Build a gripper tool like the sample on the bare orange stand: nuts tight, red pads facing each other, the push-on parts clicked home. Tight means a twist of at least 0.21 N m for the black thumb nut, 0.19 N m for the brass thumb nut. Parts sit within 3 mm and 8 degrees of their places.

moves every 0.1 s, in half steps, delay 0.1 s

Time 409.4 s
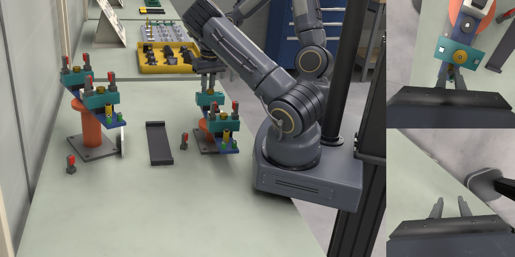C527 R539643646500600500581500441036e588528620 L519641603500600500409500459022e509558528

hold
R499480494500492500500 L499478494500502500500
R497450488500480500500 L499444492500508500500
R489430467500470500500 L490422476502516501500
R479426440500462500500 L478418452500524500511
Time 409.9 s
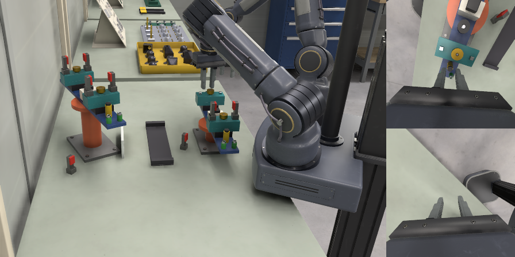C527 R539636645500600500586500449036e591527619 L518633602500600500407500463022e510556527

R466438420500452500500 L463434432500530500500
R460456405500442500500 L452454419500534500500e476480419
R457476398500440500500 L451476411500534500500e474488415
R456488393500444500500 L447488406497534500500e478490411
R456494390500448500500 L445496402499532502500e483492410
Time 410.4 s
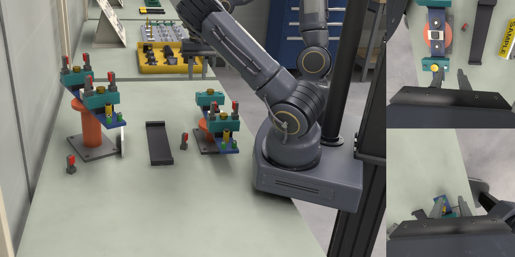C527 R529624621500600500600500496036e595524613 L507620582500600501400500491033e506548507

R455502391500452500500 L446506403500530500500
R455506391498456499500 L446510403498526499500
R456508390498458499500 L446512403498526499500
R456512390499456502500 L445514402500526500500
R456514393499454502500 L445514404500524500500e504506422
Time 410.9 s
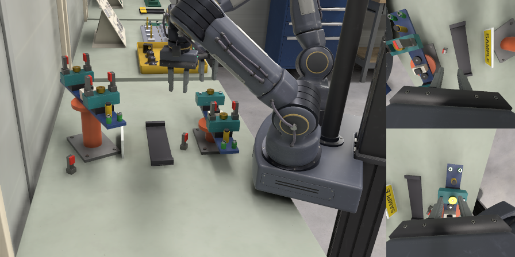C527 R516626591501600500592499539036e582525610 L492623555500600500402500518033e504546482

R457520395499452502500 L447512406499524502500e506510426
R457528395499446502500 L446514403499526502500e509510428
R461538403499446502500 L449512410500524500500
R461550406500446500500 L451512414500522500500
R469562424500452500500 L461508431500518500500
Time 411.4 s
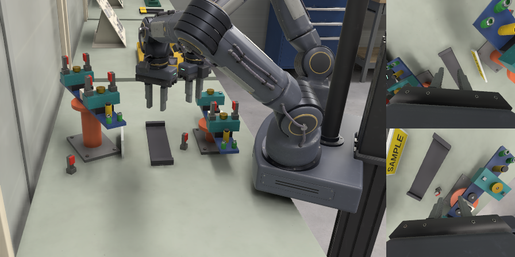C527 R505634563500600500562499578036e560532602 L477627529500600501408500540033e507548461

R476574441499458502500 L471506447499514502500
R487572464499468502500 L485504470499510502500
R496562482499478502500 L497500488
R500542497499488502500 L501498498
R503524502499494502500
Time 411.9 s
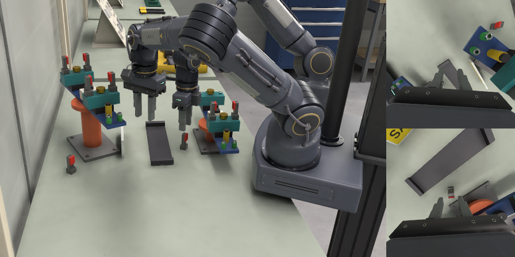C527 R500652551500600501535499594036e543544594 L471628519500600501413500549033e510549454

R503508502
hold
hold
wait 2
L504498505
R503498502
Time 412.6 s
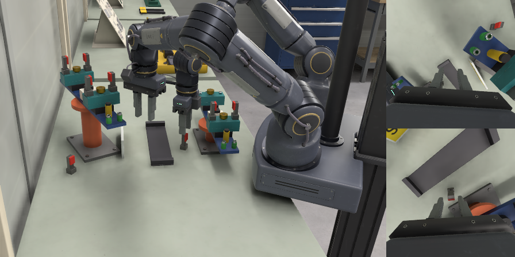C527 R500654551500600500534500594036e542545594 L471628519500600500413500549033e510549454

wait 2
R502500501
hold
R502508501
R502526501
R502540501
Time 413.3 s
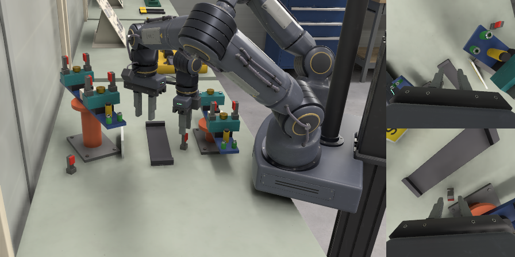C527 R500655552500600500534500594036e542545594 L471628520500600500413500549033e510549454

R500544503
R500540503500498500500
R502530501
R502520501
hold
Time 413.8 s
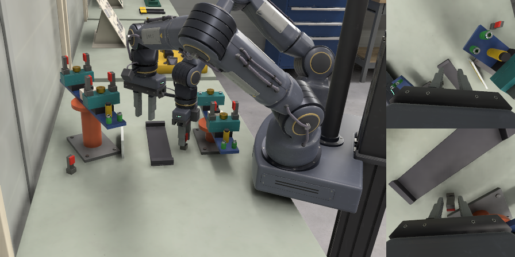C527 R499665552500600500533500594036e537551592 L471628520500600500413500549033e510549454

hold
R503498500500500500464
hold
hold
hold
hold
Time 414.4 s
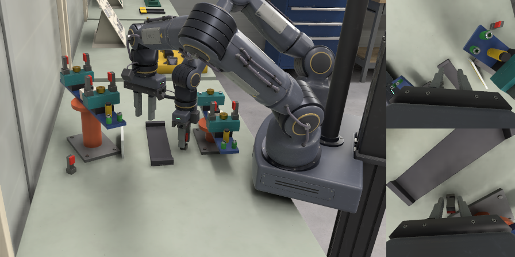C527 R499666552500600500533500594026e536552592 L471628520500600500413500549033e510549454

hold
hold
hold
R503470502500518500500
R503440502500540500500
R505418506499560502500
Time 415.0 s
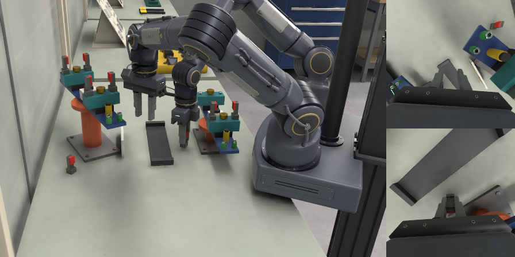C527 R499662552500600500542500591018e537550592 L471628520500600500413500549033e510549454

R510414510500576500500e555442492
R514412515500586500500
R518420520500588500500
R526420533500590500500
R535422544501592498500
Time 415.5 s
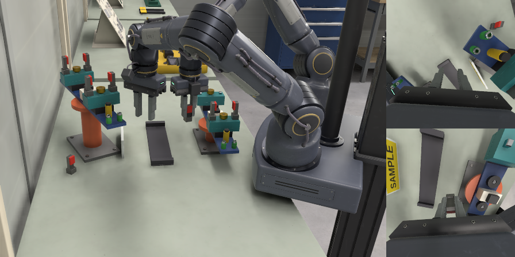C527 R502640556499600500593501538018e552535591 L471628520500600501413500549033e510549454

R545432557501592498500 L503498502
R553446567500590500500
R559458576500588500500
R564466580501588498500
R561476576501588498500
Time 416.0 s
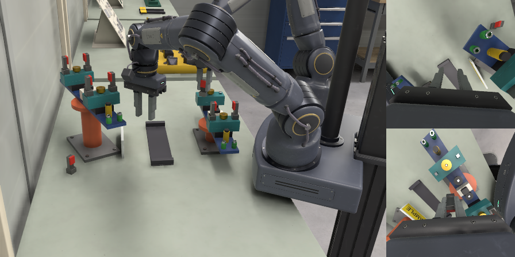C527 R515624573500600500589500455018e574524597 L471628520500600500413500549033e510549455

R554486568500586500500
R547496561500584500500
R540506553501576498500
R531520539501562498500
R518530523500546500500
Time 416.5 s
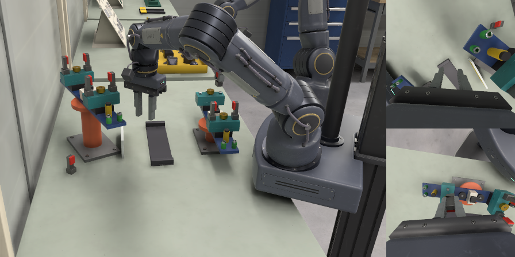C527 R528623590500600500533500405018e591521602 L471628520500600500413500549033e510549455

R510528510500526500500
R506518502
R503510500
R502506501
hold
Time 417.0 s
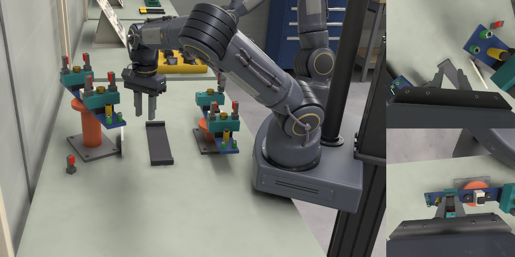C527 R529629592500600500517500401018e590521602 L471628520500600500413500549033e510549455

R501500498
R501500498
hold
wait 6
R503500500
R501504498
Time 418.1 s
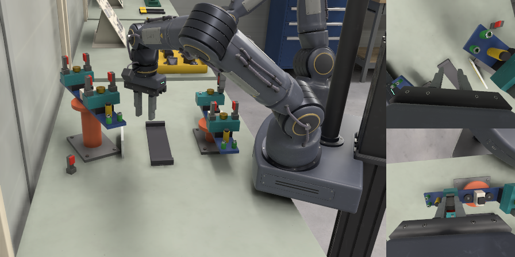C527 R529629592500600500517500401018e589521602 L471628520500600500413500549033e510549455

R501508498
R503508500
hold
hold
hold
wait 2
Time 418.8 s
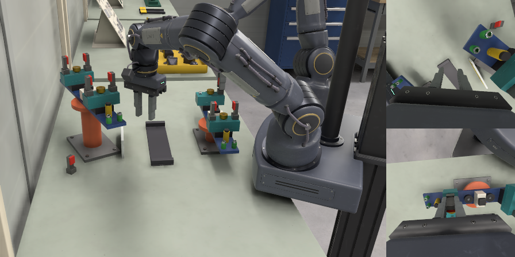C527 R529631592500600500517500401018e588521601 L471628520500600500413500549033e510549455

R501500498
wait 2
R501508498
R503516500
R503520500
R502524497
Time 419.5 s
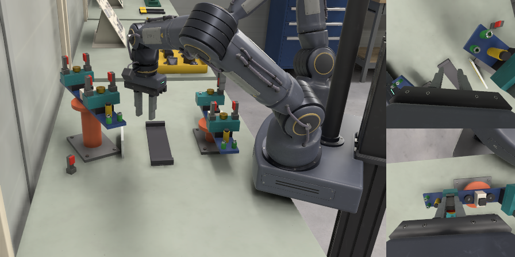C527 R529632592500600500517500401018e587521601 L471628520500600500413500549033e510549455

hold
R504520498
R504508498
R504498498
R504496498
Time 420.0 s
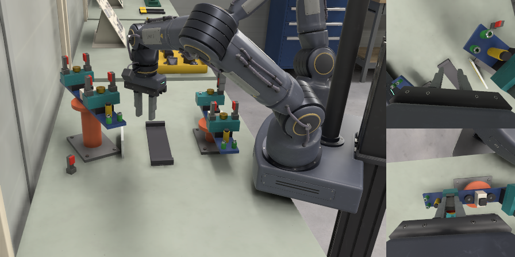C527 R529632592499600500517500401018e587521601 L471628520500600500413500549033e510549455

hold
hold
hold
R503498500500500500500
hold
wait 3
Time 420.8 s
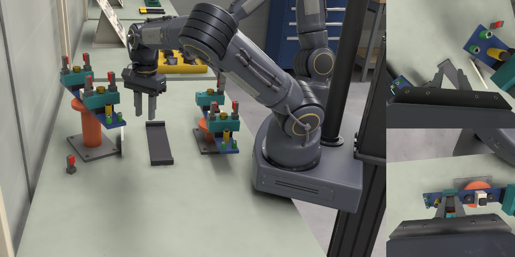C527 R529632592499600500517500401018e587521601 L471628520500600500413500549033e510549455

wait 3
R503498500500500500510
R503498500500500500509
hold
hold
R502492501 L501492498
R503466500 L498470496
R504440501501502498500 L491446489501498498500
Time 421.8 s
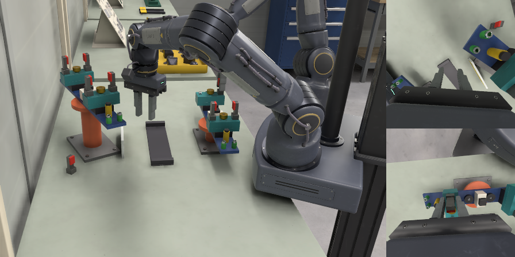C527 R529631592499600500517500401027e588521601 L471628520500600500413500549033e510549455

R511424508501512498500 L476438468
R518428523500522500500 L458446448504498498500
R528458540500530500500 L444470433
R538486554498534499540 L435492429501498498500e491524479
R547506568498536499540 L426504435501498498500
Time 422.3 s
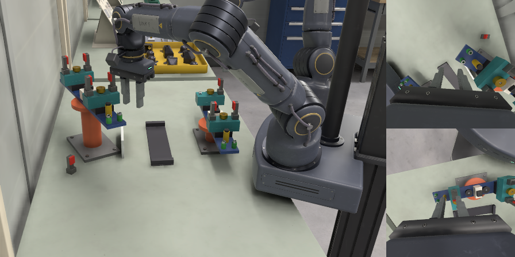C527 R533615597499600500502500400027e602520605 L462615510501600503412500548033e514546451

R553520577500536500540 L420508448503498500500
R551536573500536500540 L412510469503498500500
R545548564501536498540 L407510493
R536560550501536498534 L404514515501498498500
R524566535502534501500 L409522528
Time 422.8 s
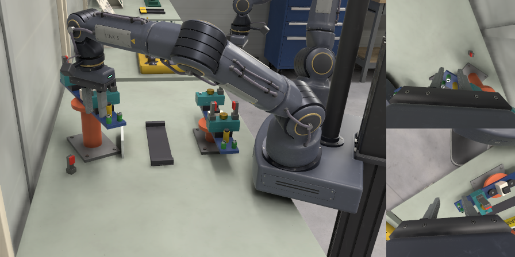C527 R545623616500600499468499405061e610522607 L439617498503600505411500546033e504558453

R515570520502532501500 L424544534502498501500
R512566511500528500500 L442564533502498501500
R508554506500524500500 L460582528502498501500
R503540502502516501500 L475592524503498500500e475564524
R503520500502508501500 L487590518504498501500e483556507
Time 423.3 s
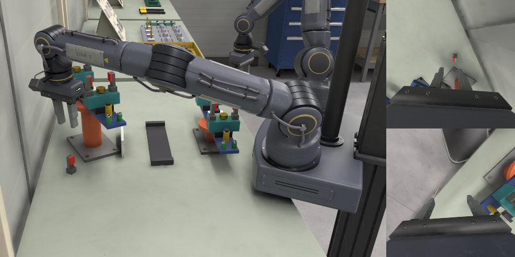C527 R549640621500600499443500418080e597522608 L420631505505600507410501544033e490575471

L496586512e487546501
R503498500500500500500 L503568510e490536500
L504548508502498501500
L502526504
R501500498 L502512501500500500500
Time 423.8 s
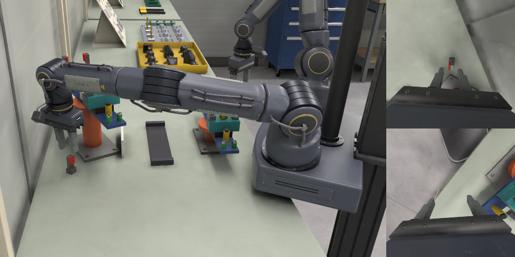C527 R549643621500600500440500420080e594522608 L418652509505599510410500543033e487586471

hold
hold
hold
L503498500
L503502500
L503518502
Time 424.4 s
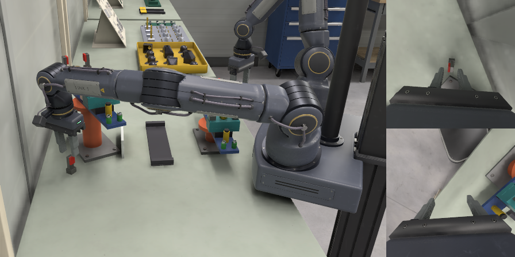C527 R549643621500600500440500420080e594522608 L418654509505599510410500543033e487587471

L505534503
L505542503
L505540503
L505532503
L503522502500498500500
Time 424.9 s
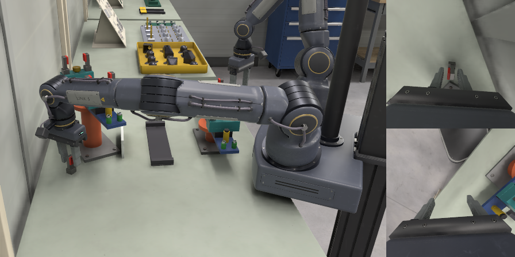C527 R549643621500600500440500420080e594522608 L419663510505599510410500543033e486591471

L502510501
hold
L503498500500500500467
hold
hold
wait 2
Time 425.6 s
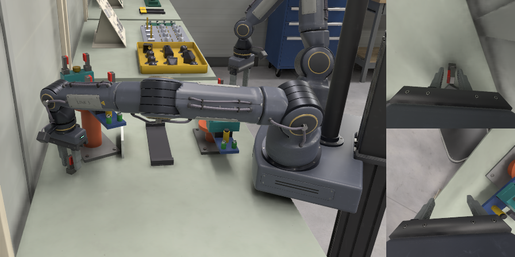C527 R549643621500600500440500420080e594522608 L419666510505599510409500542028e486592472

hold
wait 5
L502498497
hold
hold
hold
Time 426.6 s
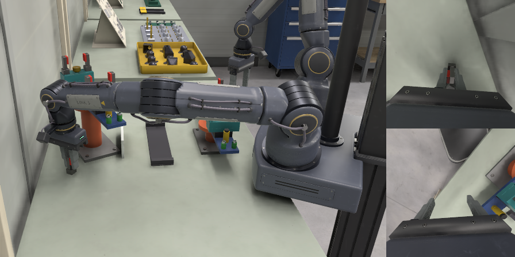C527 R549643621500600500440500420080e594522608 L419666510505599510409500542015e486592471

L505470493
L507440483
L512424462
L521420443
L530418438e531448439
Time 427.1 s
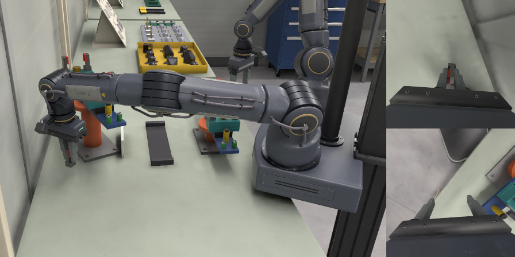C527 R549643621500600500440500420080e594522608 L420656506505599509409500542015e488585467

L543422443e539446435
L561430453500498500500e546438435
L575436467500496500500e554436438
L586444480500494500500
L594450489501494498500
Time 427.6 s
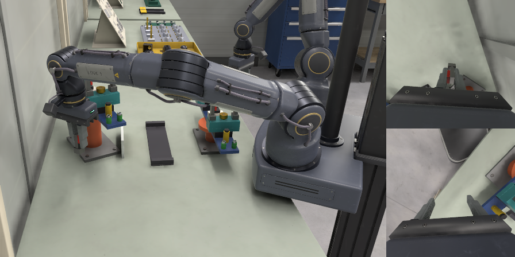C527 R549643621500600500440500420080e594522608 L433636492504599510409499541015e500568449

L596454507501492498500
L597456522501488498500
L593464539500486497500
L589470554501482498500
L584474565501482498500e532460513
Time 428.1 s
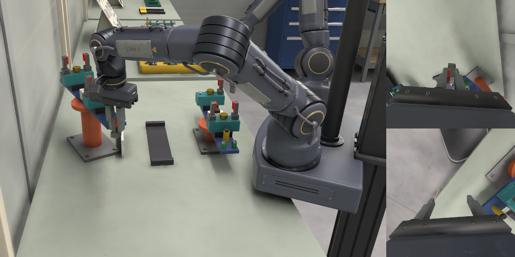C527 R549643621500600500440500420080e594522608 L458624495503599510405500532015e517550442

L579476571501482498500e523466519
L577478577500482500500e517468524
L574482579500482500500
L568484580501482498500
L564486585503482500500
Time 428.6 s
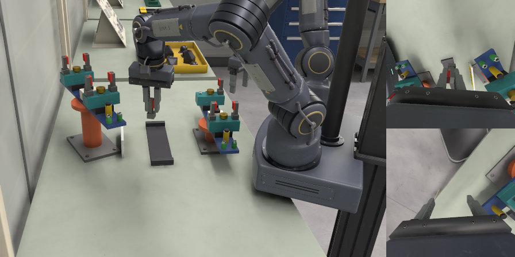C527 R549643621500600500440500420080e594522608 L479619514501600510401500515015e524540448

L559488589502486501500
L557492592500488500500
L549496594501488498500e459510557
L545496596501488498500e455514563
L540498595500490500500e458512573
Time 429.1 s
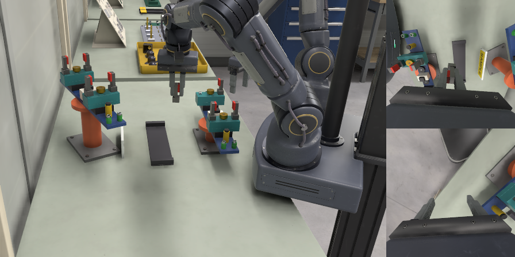C527 R549643621500600500440500420080e594522608 L494616539500599510400500502015e518538461

L540500599502490501500e462512584
L538502601502490501500e470514587
L538500601502490501500e475514593
L535502599502488501500e483516593
L535508596502488501500
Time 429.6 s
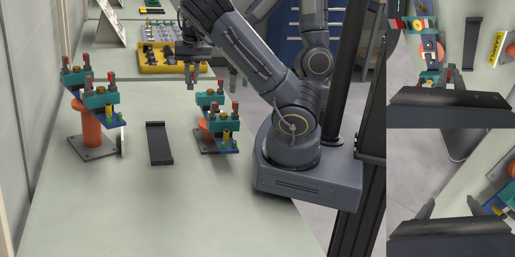C527 R549643621500600500440500420080e594522608 L504617566499599510400500492015e509542484

L534518590501490498500
L531526581502492501500
L520534551502496501500
L511538525
L503530507
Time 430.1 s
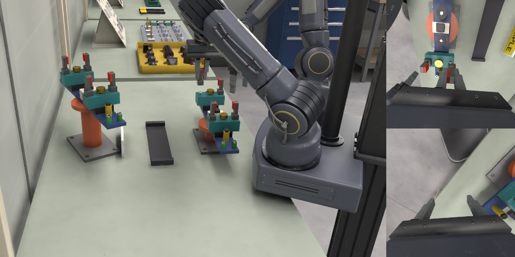C527 R549643622500600500440500420080e594522608 L512623589498600510401500483015e507547506

L501520498
R501498498 L501510496
L501506498
hold
hold
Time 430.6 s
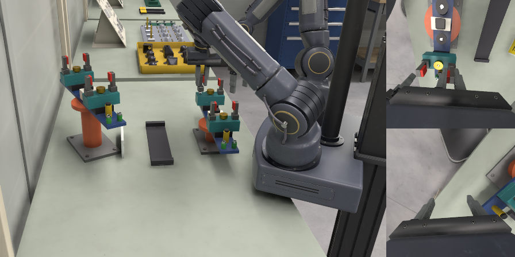C527 R549643621500600500440500420080e594522608 L512628590498599510401500484015e506549509

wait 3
L501498496
hold
L501500496
hold
hold
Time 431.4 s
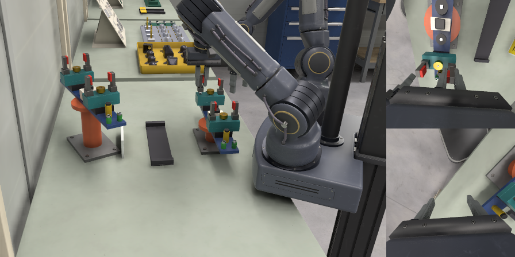C527 R549643622500600500440500420080e594522608 L512629590498599510401500484015e506549508

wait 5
L501502498
L501504498
L502508497
L502508497
L501504498
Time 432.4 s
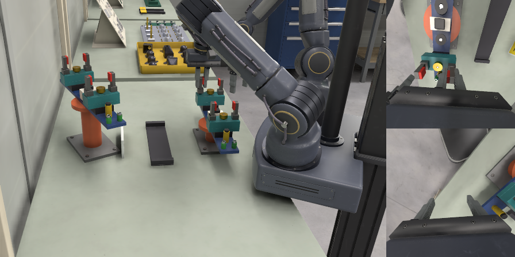C527 R549643622500600500440500420080e594522608 L512630590498599510401500484015e506549509

hold
hold
L501508498
L502516497e490512503
L502516497
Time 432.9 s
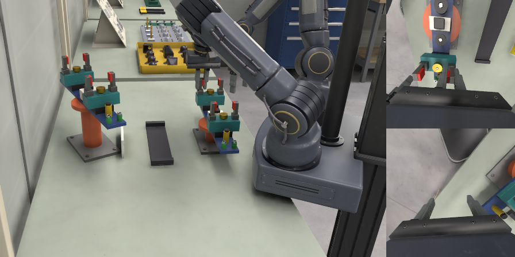C527 R549643621500600500440500420080e594522608 L512632590498599510401500484015e506550509

L502518497
L501518498
L501516498
L501506498
L501496498
L502492497
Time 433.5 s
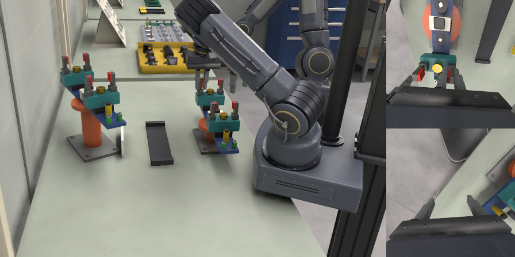C527 R549643621500600500440500420080e594522608 L512632590498599511401500484015e505551509

hold
hold
L502498497
L502498497500500500500
hold
hold
L501498498
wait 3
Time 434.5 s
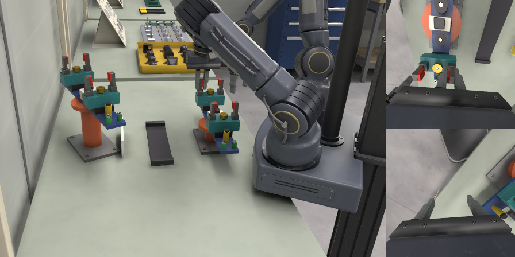C527 R549643621500600500440500420080e594522608 L512632590498599511401500484015e505550509

L501498498500500500510
L501498498500500500508
hold
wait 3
R503498502500504500500 L502492497
R508498516500516500500 L502466494
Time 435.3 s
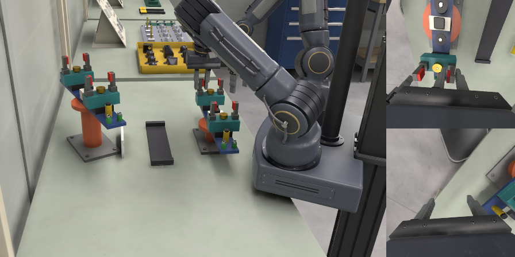C527 R549643622500600500440500420080e594522608 L512632590498599511401500484023e505550509

R514498532500532500500 L501436488500496500500
R519498546500544500500 L498416479498486499500
R523500553500552500500 L487408466497474500500
R523500553502552501500 L469422444496462499500e520466448
R521498547502546501500 L454444423497454498540e514472436
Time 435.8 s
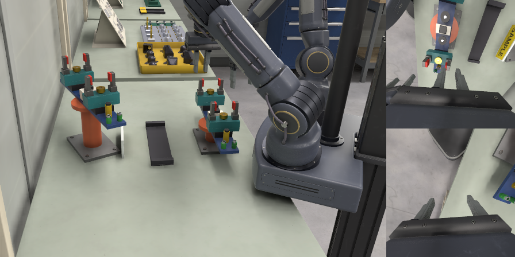C527 R553643633500600499415500447080e594522609 L510613584497600509405500470023e510543503

R516496536500536500500 L442464412497452498540
R513498524501524498500 L440480408497454498540
R506500512501512498500 L440492408497458498540
L437498406497460498540
L437508409497458498540
